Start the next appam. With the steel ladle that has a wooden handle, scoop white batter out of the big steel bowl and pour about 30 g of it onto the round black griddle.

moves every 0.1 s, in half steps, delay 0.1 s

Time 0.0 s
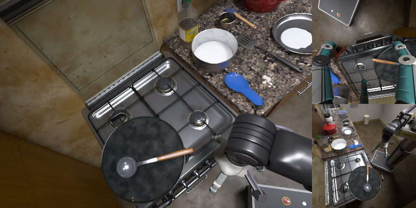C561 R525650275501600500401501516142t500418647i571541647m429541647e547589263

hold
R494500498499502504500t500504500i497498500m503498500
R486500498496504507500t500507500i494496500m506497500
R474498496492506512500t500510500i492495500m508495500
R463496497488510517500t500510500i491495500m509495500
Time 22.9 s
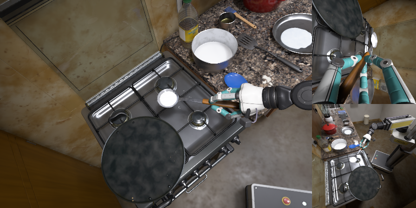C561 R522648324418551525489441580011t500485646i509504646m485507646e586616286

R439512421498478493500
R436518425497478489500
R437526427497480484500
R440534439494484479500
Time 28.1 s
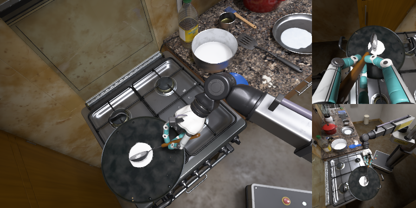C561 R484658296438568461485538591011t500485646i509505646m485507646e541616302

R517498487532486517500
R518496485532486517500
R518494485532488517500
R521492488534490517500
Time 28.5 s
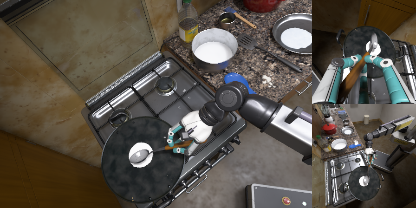C561 R488658293433568471470511595011t500485646i509505646m486507646e548616294

R525488493534492517500
R532486504534496517500
R541484515534500517500
R551482531535504516500
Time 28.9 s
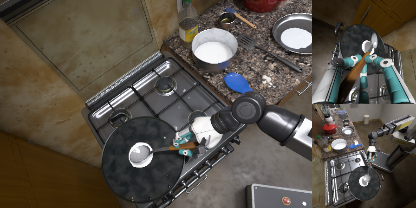C561 R493656292426565484465483592011t500485646i509505646m486507646e557616285

R559480544535508516500
R566478557534512513500
R571478565532516510500
R573482572527518507500
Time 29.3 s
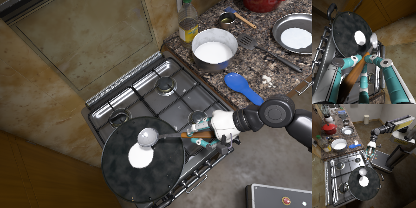C561 R504652301419558503472458586011t500485646i509504646m486507646e572616281

R571484578522520505500
R568488581514522502500
R566492582510522503500
R565496584506522500500
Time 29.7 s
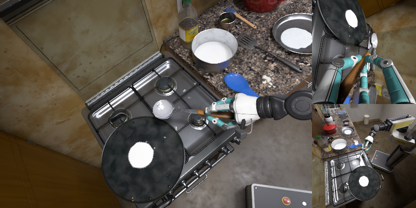C561 R519649318418553523486444581011t500485646i509504646m486507646e585616283

R565498586502522501500
R565498586500522500500
R562498587500522500500
R562500587501522498500
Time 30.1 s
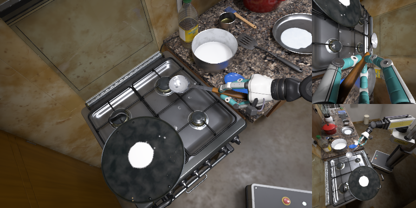C561 R531648333422552534497442581011t500485646i509504646m486507646e593616292

R560500589501522498500
R560498589500522500500
R559498591500522500500
R557500590500522500500
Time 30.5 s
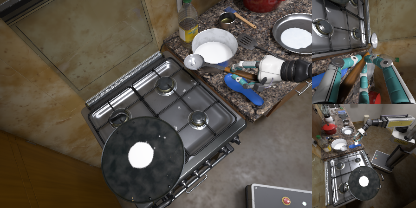C561 R545648354429552547510442580011t500485646i509504646m486507646e600616302

R555500589501522498500
R549500581501520498500t499512494i496496498m513490492
R542498570500518500500
R533498555500514500500
